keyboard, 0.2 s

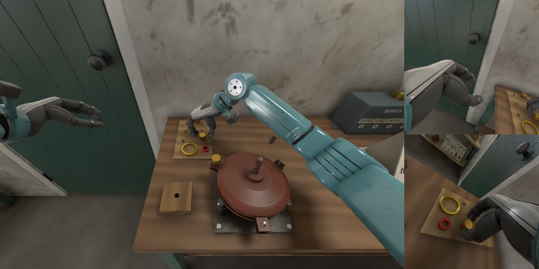R 0 379 408, 0 100 0, -94 0 34, 34, tips 15 23 124, 23 71 125, 7 72 125. L -278 245 323, 63 64 43, 57 0 -82, 34, tips 15 -22 124, 23 -72 126, 6 -71 126. Base. Head 0 43. Camera 415, 0 68 73, 100 0 0

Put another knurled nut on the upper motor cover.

R> f1 x1 thumb 1 3 0 index 0 -2 0 middle 0 -2 0
